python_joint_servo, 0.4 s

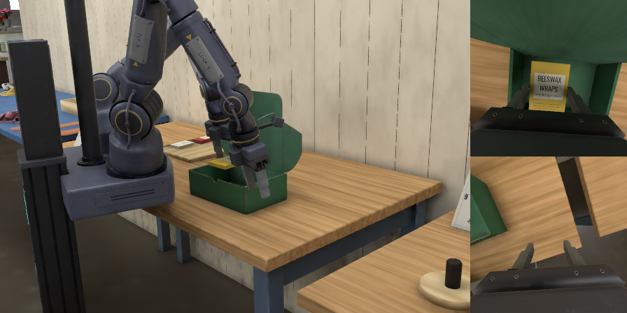R joints 35 8 -11 130 -10 19 -40, 289 -407 127, 21 0 -98, 1 -100 0, 60. L joints -22 59 36 105 -69 61 119, 357 -87 115, 19 7 -98, 33 -94 -1, 73. Torso joints 539. Base. Camera -237 -1451 531, 40 88 -27, 91 -42 -4
right.servo_j([0.603, 0.136, -0.197, 2.272, -0.170, 0.340, -0.695])
right.gripper.move(0.060)
left.servo_j([-0.390, 1.038, 0.620, 1.835, -1.200, 1.072, 2.082])
left.gripper.move(0.073)
torso.move(0.539)
base.move(0.000, 0.000, 0.000)

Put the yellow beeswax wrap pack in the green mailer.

right.servo_j([0.599, 0.130, -0.198, 2.273, -0.174, 0.345, -0.690])
left.servo_j([-0.504, 1.188, 0.627, 1.557, -1.175, 1.149, 1.978])
left.gripper.move(0.068)
torso.move(0.538)
